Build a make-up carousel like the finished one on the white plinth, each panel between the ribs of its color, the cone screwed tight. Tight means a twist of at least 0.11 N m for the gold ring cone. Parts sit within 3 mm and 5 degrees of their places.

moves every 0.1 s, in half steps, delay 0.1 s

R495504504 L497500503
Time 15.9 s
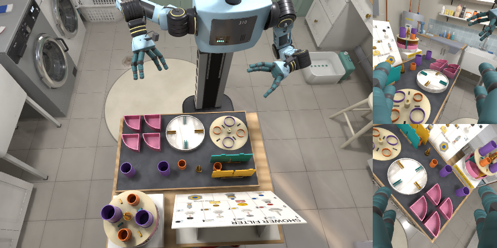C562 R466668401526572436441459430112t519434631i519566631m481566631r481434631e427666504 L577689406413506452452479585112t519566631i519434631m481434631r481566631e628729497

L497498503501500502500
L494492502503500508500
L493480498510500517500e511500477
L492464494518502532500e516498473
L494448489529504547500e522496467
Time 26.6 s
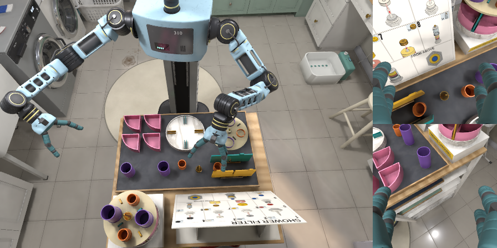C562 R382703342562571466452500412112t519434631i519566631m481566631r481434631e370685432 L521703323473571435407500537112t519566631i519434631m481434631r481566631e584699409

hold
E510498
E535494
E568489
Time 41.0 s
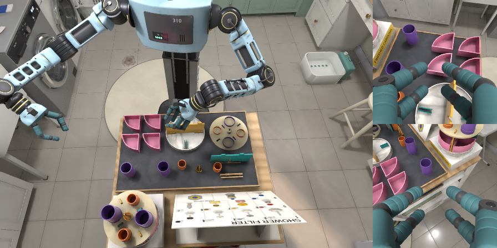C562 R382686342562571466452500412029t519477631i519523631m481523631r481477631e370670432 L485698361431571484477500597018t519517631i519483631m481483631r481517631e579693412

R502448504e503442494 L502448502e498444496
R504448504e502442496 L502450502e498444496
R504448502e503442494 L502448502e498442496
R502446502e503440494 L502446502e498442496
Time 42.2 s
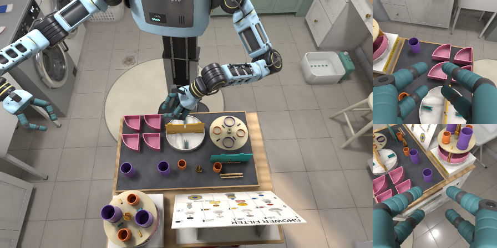C562 R382667342562571466452500412029t519477631i519523631m481523631r481477631e370649432 L485679361431571484477500597018t519517631i519483631m481483631r481517631e580671413

L574542474501506494500
L595556464501508492500
L612566457501510492500
L619570452501510492500
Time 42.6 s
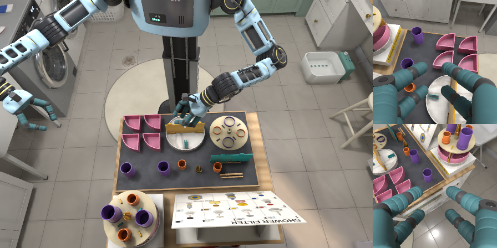C562 R382667342562571466452500412029t519477631i519523631m481523631r481477631e370649432 L497687356433573486480500598018t519517631i519483631m481483631r481517631e585670416

L622572452501510490500
R502500502 L622574452501510490500
L621574452501512490500
L618576454501512490500
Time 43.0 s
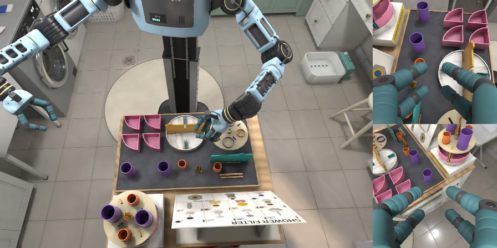C562 R382667342562571466452500412029t519477631i519523631m481523631r481477631e370649432 L518699348436576491487500599018t519517631i519483631m481483631r481517631e590668420

L608578457501510490500
L596580462501508492500
L567576472501506494500
L540564481501504494500
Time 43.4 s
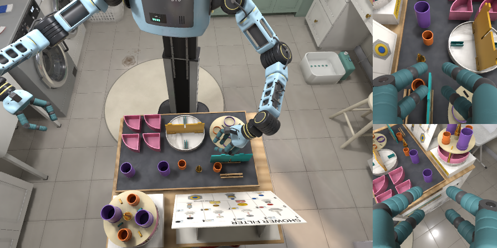C562 R383667342562571466452500412029t519477631i519523631m481523631r481477631e370649432 L536712341438579496493500600018t519517631i519483631m481483631r481517631e588667418

L517542491
L506522499
hold
hold
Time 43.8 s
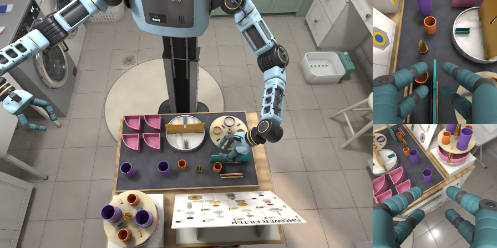C562 R382667342562571466452500412029t519477631i519523631m481523631r481477631e370649432 L540719339440580497494500600018t519517631i519483631m481483631r481517631e585669416

L500500502
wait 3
L500500500
hold
hold
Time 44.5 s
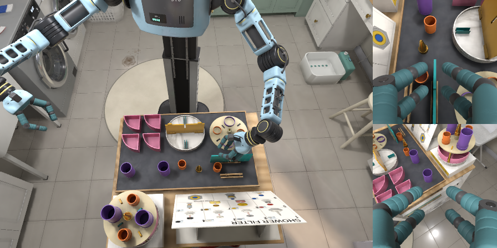C562 R382667342562571466452500412029t519477631i519523631m481523631r481477631e370649432 L540719338440580497494500600018t519517631i519483631m481483631r481517631e585669416

hold
L496514502498504502500
L494528503498508502500
L490542503500510500500
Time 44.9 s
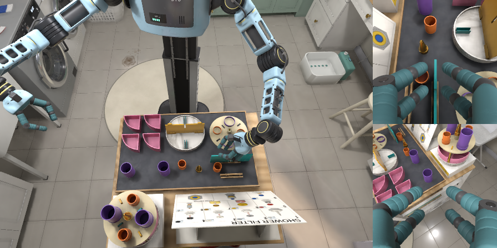C562 R382667342562571466452500412029t519477631i519523631m481523631r481477631e370649432 L539720338440580497495500600018t519517631i519483631m481483631r481517631e585669416

L490548501
L488550501500504500500
L488550501
L490546501
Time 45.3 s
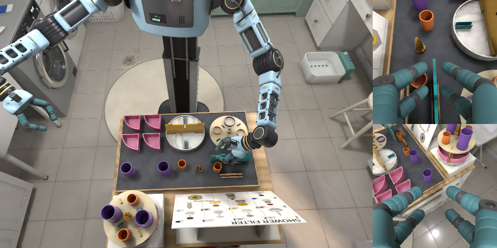C562 R382667342562571466452500412029t519477631i519523631m481523631r481477631e370649432 L537728338440580500499500600018t519517631i519483631m481483631r481517631e581671414

L492540501
L494534501
L494528501
L496518502
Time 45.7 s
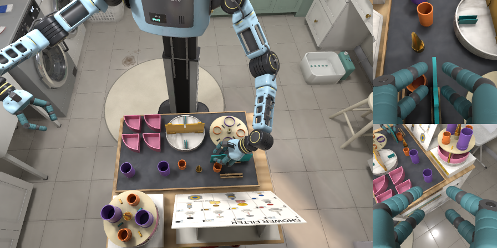C562 R382667342562571466452500412029t519477631i519523631m481523631r481477631e370649432 L536734338439580500500500600018t519517631i519483631m481483631r481517631e578673413

hold
hold
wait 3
L500502502500498500500t500494500i500505500m500505500r500495500
hold
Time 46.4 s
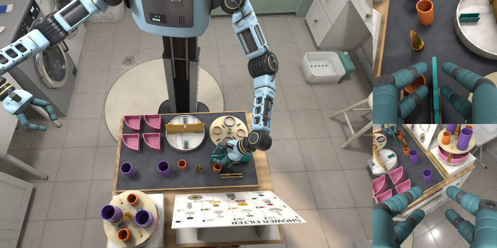C562 R382667342562571466452500412029t519477631i519523631m481523631r481477631e370649432 L535736338440580500499500600018t519517631i519483631m481483631r481517631e577674413

L502502502500496500500t500494500i500505500m500505500r500495500
Lt500494500i500505500m500505500r500495500
L502502502500496500500t500494500i500505500m500505500r500495500
L500502502500496500500t500495500i500505500m500505500r500495500
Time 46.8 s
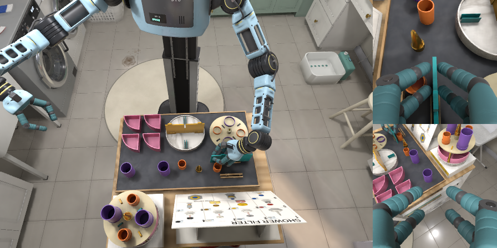C562 R382667342562571466452500412029t519477631i519523631m481523631r481477631e370649432 L535736338440580499498500600005t519509632i519488631m481488631r481511631e577674413

L500502502500496500500t500499499i500500499m500501500r500495500
L500502502500496500500t500494497i500508496m500507497r500494497
L502502502500496500500t500486493i500520490m500519490r500483491
L502498502500496500500t500480489i500530482m500529482r500473483
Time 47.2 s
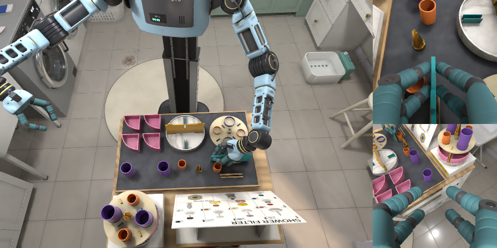C562 R382667342562571466452500412029t519477631i519523631m481523631r481477631e370649432 L535736338440580497496500600002t519507631i519489631m481490632r481508631e578674414

L500478502500496500500t500479487i500531480m500530480r500472481
L498452504500496500500t500480488i500530481r500473482
L493420507500490496500
L485398513503482492500
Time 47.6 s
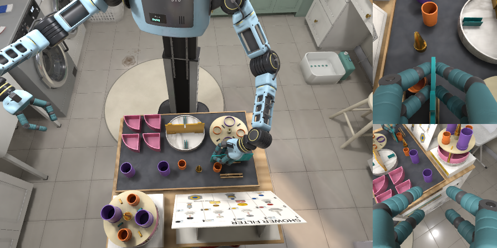C562 R382667342562571466452500412029t519477631i519523631m481523631r481477631e370649432 L535733338440580496493500600000t519505631i519491631m481491631r481506630e579674415

L470390522507464487500e551464518
L453396528509448485500
L441420537511432483500
L432444542509424483500
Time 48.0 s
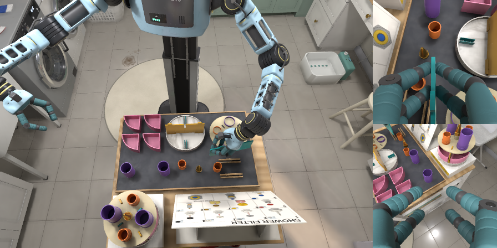C562 R383667342562571466452500412029t519477631i519523631m481523631r481477631e370649432 L531715341447584488475498597000t519505631i519491631m481491631r481506630e588669419

L430464544505418484500
L430474542501416488500
L430478542497416494500
L432480542492416497500
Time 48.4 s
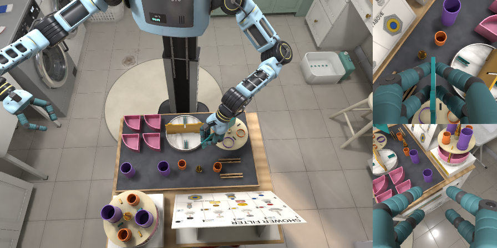C562 R382667342562571466452500412029t519477631i519523631m481523631r481477631e370649432 L520707347466590471435500576000t519505631i519491631m481491631r481506630e589669420

L432480540488416501500
L432482540484416505500
L434488539479418506500
L439498537477426508500
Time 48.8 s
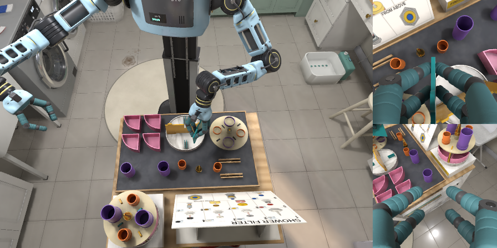C562 R382667342562571466452500412029t519477631i519523631m481523631r481477631e370648432 L509704353485588454407503536000t519505631i519491631m481492631r481506630e579677419

L451514532479440508500
L466526523485458507500e450528504
L483524515492476505500
hold
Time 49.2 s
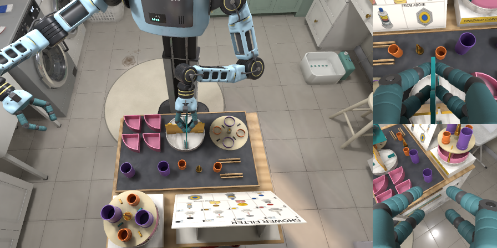C562 R382667342562571466452500412029t519477631i519523631m481523631r481477631e370649432 L500705358502581441400501499000t519505631i519491631m481492631r481506630e566685420

hold
hold
hold
L502502502
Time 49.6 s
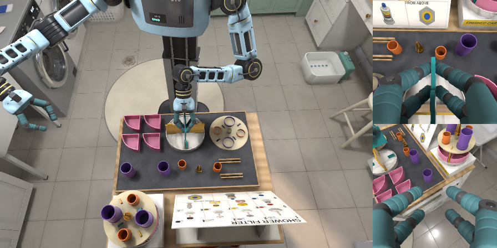C562 R382667342562571466452500412029t519477631i519523631m481523631r481477631e370649432 L499707359503580440400500494000t519505631i519491631m481492631r481506630e565686420

hold
hold
L506504501
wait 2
L504502502
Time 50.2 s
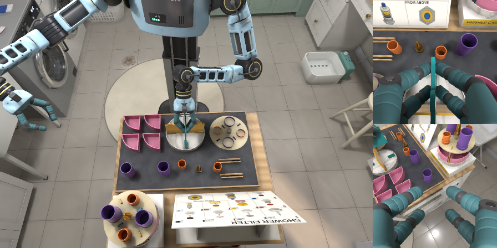C562 R382667342562571466452500412029t519477631i519523631m481523631r481477631e370649432 L499707359503580440400500494000t519505631i519491631m481492631r481506630e565686420

hold
L502502502
hold
L502504502
L500508502500502498500
L500512502500502496500
L498514502
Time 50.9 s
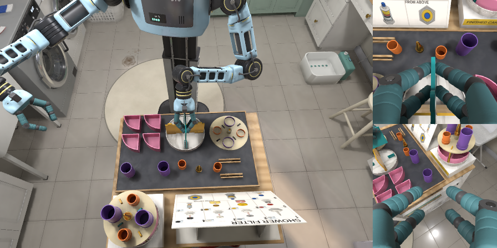C562 R382667342562571466452500412029t519477631i519523631m481523631r481477631e370649432 L499707359503580440400500495000t519505631i519491631m481492631r481506630e565686420

L500516502t500481489m500530480
L500516502
L502516502
L502516502
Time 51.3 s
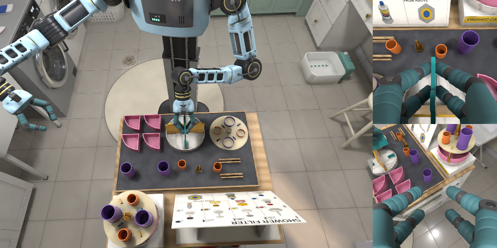C562 R382667342562571466452500412029t519477631i519523631m481523631r481477631e370649432 L498710359504580440400502495000t519505631i519491631m481492631r481506630e565686421

L504516502e493506507
L502516502e491510511
L502514504e489512515
L502514504
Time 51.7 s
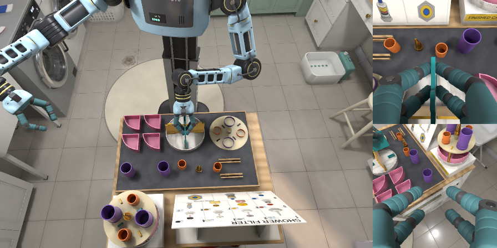C562 R382667342562571466452500412029t519477631i519523631m481523631r481477631e370649432 L498712359504580440400502495000t519505631i519491631m481492631r481506630e565687422

L504514502
L504516502
L502516500
L502516502
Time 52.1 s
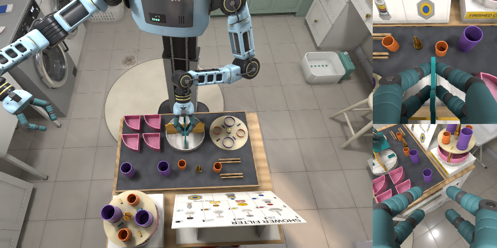C562 R382667342562571466452500412029t519477631i519523631m481523631r481477631e370649432 L498715359504580440400502495000t519505631i519491631m481492631r481506630e564689424

L502516502
L502516502
L502516502
L502516502
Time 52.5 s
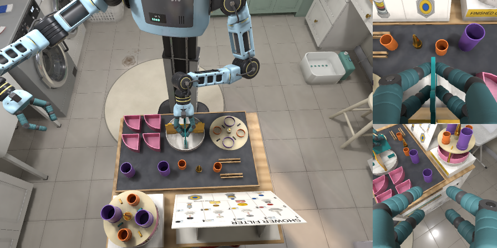C562 R382667342562571466452500412029t519477631i519523631m481523631r481477631e370649432 L498717359504580440400502495000t519505631i519491631m481492631r481506630e564689425

L504516502
L504514502
L502514502
L502514502
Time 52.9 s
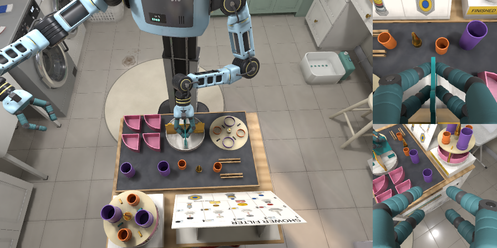C562 R382667342562571466452500412029t519477631i519523631m481523631r481477631e370649432 L499720359504580440400502495000t519505631i519491631m481492631r481506630e564689426

L502516502
L502516502t500482490
L502516502
L502516502e493506507
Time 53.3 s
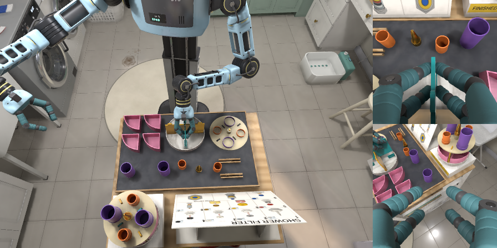C562 R382667342562571466452500412029t519477631i519523631m481523631r481477631e370649432 L498722359504580440400502495000t519505631i519491631m481492631r481506630e564690427

L502516502e491508511
L504516502e489510515
L502514502
L502516502
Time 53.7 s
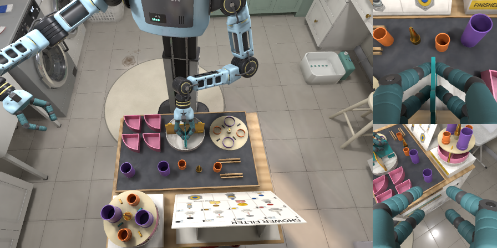C562 R382667342562571466452500412029t519477631i519523631m481523631r481477631e370649432 L498725359504580440400502495000t519505631i519491631m481492631r481506630e563691429

L502516502
L504516500
L502514500
L502514502
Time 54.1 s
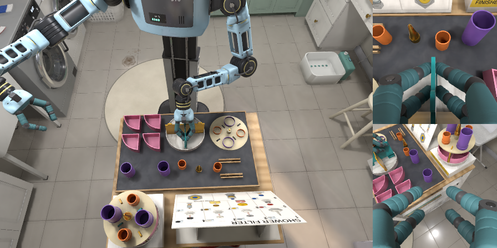C562 R382667342562571466452500412029t519477631i519523631m481523631r481477631e370649432 L498727359504580440400502495000t519505631i519491631m481492631r481506630e563691430

L502516502
L504516502
L502516502
L502516502
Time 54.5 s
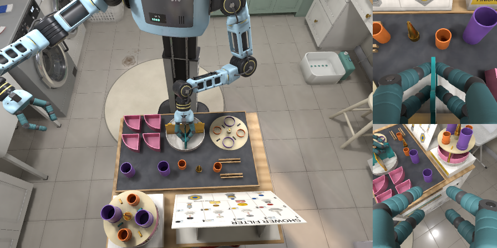C562 R382667342562571466452500412029t519477631i519523631m481523631r481477631e370649432 L499730359504580440400502495000t519505631i519491631m481492631r481506630e562692431

L502514502500500500500
hold
hold
hold
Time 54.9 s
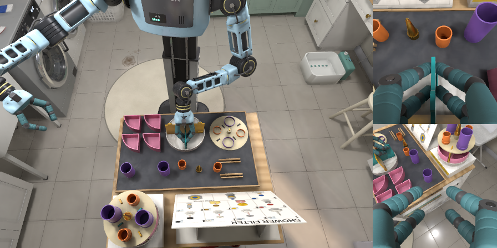C562 R382667342562571466452500412029t519477631i519523631m481523631r481477631e370649432 L499732359504580440400502495000t519505631i519491631m481492631r481506630e562692431

Lt500490495i500518491m500518490r500484491
Lt500499499i500502499m500502499r500498499
Lt500502500i500498500m500498500r500502500
Lt500503500i500496500m500496500r500503500
Lt500509500i500492500m500492500r500508500
Lt500510500i500491500m500491500r500510500
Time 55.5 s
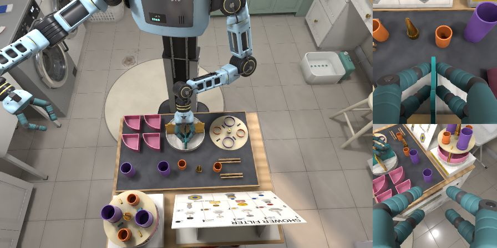C562 R382667342562571466452500412029t519477631i519523631m481523631r481477631e370649432 L498732359504580440400502495004t519508631i519488631m481489631r481509631e562692431

Lt500507500i500496500m500496500r500506500
hold
L502490504i500502500
L501470508
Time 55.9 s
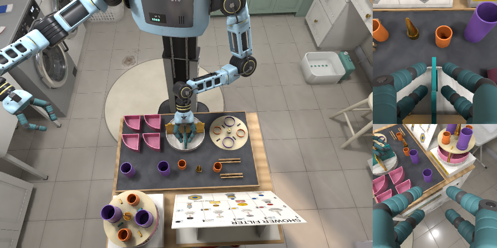C562 R382667342562571466452500412029t519477631i519523631m481523631r481477631e370649432 L499732359504580440400502495020t519517631i519482631m481482631r481517631e562692431

L501442514i500501500e503494488
L500414520500502498500e500492482
L492402525503512490500e491490467
L475408532512532477500e476486450
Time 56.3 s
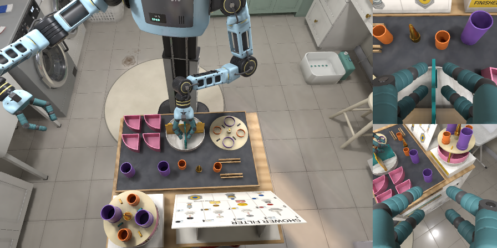C562 R382667342562571466452500412029t519477631i519523631m481523631r481477631e370649432 L498723361504580440400502496018t519517631i519483631m481483631r481517631e563691430

L457432534521554464500
L443468533528574454500
L435498531530586452500
L433516528532592453500
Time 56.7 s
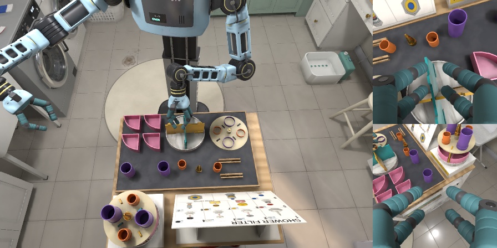C562 R382667342562571466452500412029t519477631i519523631m481523631r481477631e370648432 L492711366504585447404518522018t519517631i519483631m481483631r481517631e558689422

L433520528532594457500e451470440
L435522529531596461500e451468442
L435522529531598465500e450466448
L433522528533600469500e448466453
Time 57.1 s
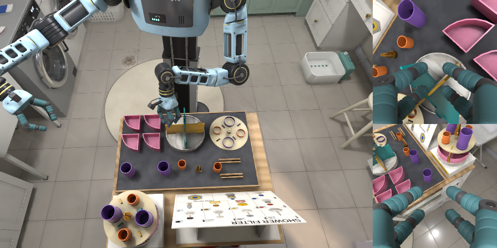C562 R382667342562571466452500412029t519477631i519523631m481523631r481477631e370649432 L480714371503592462438532571019t519518631i519483631m481483631r481517631e550685412

L433520528532600475500
L433520528532602479500
L433522528532602483500
L433524528529604486500
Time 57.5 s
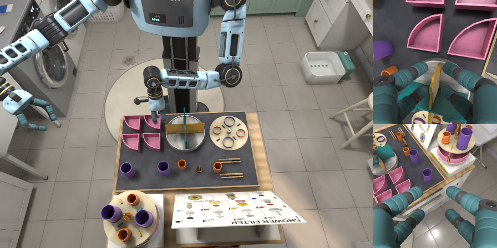C562 R382667342562571466452500412029t519477631i519523631m481523631r481477631e370649432 L469717376502598478494522597019t519518631i519483631m481483631r481517631e541680405

L438534527529600492500
L444556525526590496500
L456574520520570500500
L475578512512544501500
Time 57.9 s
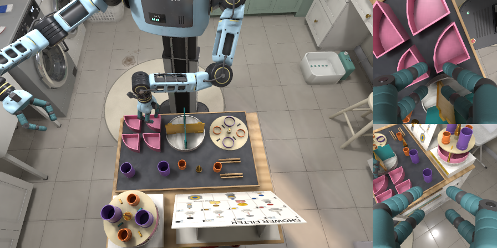C562 R382667342562571466452500412029t519477631i519523631m481523631r481477631e370649432 L457723381501600495551504586019t519518631i519483631m481483631r481517631e531675402

L490564505
L500538504502508502500
hold
L504506502500500502500
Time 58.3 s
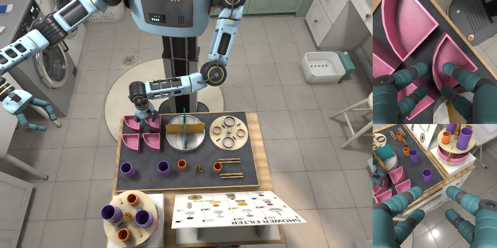C562 R382667342562571466452500412029t519477631i519523631m481523631r481477631e370649432 L454734382501600500567499574019t519518631i519483631m481483631r481517631e527676404

hold
L502502500
Lt500497500i500502500m500502500r500498500
L502512502500504500500t500496499i500506498m500506498r500494498
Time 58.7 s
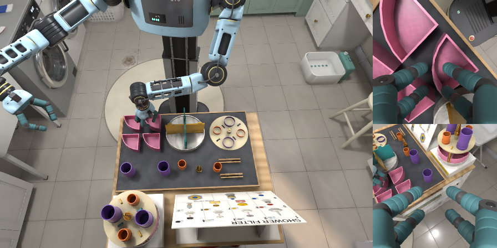C562 R382667342562571466452500412029t519477631i519523631m481523631r481477631e370649432 L454734382500600500567500574018t519517631i519483631m481483631r481517631e527676404

L502526502498508500500t500498500i500502500m500502500r500498500
L502540502498510500500t500496499i500507498m500507498r500494498
L500544502t500500501i500499501m500499501r500501501
L502542502r500502501
